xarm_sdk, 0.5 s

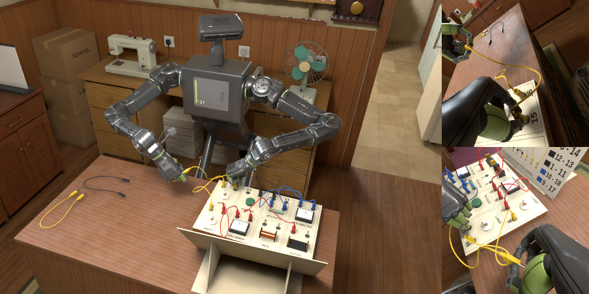R 432 10 908, -62 24 -75, 67 66 -35, 1, tips 18 34 106, 19 56 108, 6 45 63, -10 43 56, -22 41 51. L 349 198 846, -1 0 -100, -25 97 0, 0, tips 13 -37 124, 17 -57 126, 6 -44 65, -10 -41 58, -21 -40 53. Base. Camera 1437 487 1827, -78 -25 -58, -32 95 1
right.set_servo_cartesian([432.3, 10.4, 908.4, -155.0, -34.7, 119.5])
right.set_gripper_position(10)
right.move_thumb(17.6, 34.4, 106.1)
right.move_index(18.7, 56.4, 107.6)
right.move_middle(6.3, 44.6, 62.8)
right.move_ring(-10.0, 43.2, 55.7)
right.move_little(-21.9, 41.4, 50.8)
left.set_servo_cartesian([348.6, 197.6, 846.0, 180.0, -0.4, -165.4])
left.set_gripper_position(0)
left.move_thumb(13.4, -36.8, 124.0)
left.move_index(17.4, -57.3, 125.6)
left.move_middle(6.4, -43.9, 65.5)
left.move_ring(-9.9, -40.8, 58.0)
left.move_little(-21.4, -40.3, 52.8)
base.move(0.0, 0.0, 0.0)

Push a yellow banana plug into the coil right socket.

right.set_servo_cartesian([432.5, 10.5, 908.3, -155.0, -34.7, 119.5])
right.set_gripper_position(0)
right.move_thumb(19.2, 46.4, 99.6)
right.move_index(20.5, 45.0, 101.2)
right.move_middle(6.3, 44.6, 62.7)
right.move_ring(-10.1, 43.4, 55.6)
right.move_little(-21.1, 40.5, 51.5)
left.set_servo_cartesian([348.5, 198.5, 840.9, 180.0, -0.4, -165.4])
left.set_gripper_position(4)
left.move_thumb(20.0, -59.1, 114.7)
left.move_index(20.2, -33.5, 114.7)
left.move_middle(6.4, -44.9, 62.4)
left.move_ring(-9.9, -41.7, 56.5)
left.move_little(-21.3, -40.9, 51.3)
base.move(0.1, -0.1, 0.0)
